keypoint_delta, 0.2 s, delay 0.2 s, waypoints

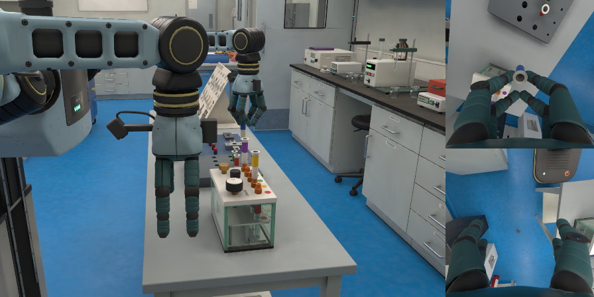R -60 261 532, 0 100 0, -6 0 100, 112, tips 19 -66 131, 19 66 131, -19 66 131, -19 -66 131. L 70 299 1135, 0 100 0, 84 0 55, 10, tips 19 13 131, 19 -13 131, -19 -7 128, -19 7 129. Base. Camera 540, 0 32 95, 100 0 0

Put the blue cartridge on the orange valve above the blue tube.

R500500500499500500499500500 L498433399494501488506500508t500494498i500510496m500500499r500499499 B500499500
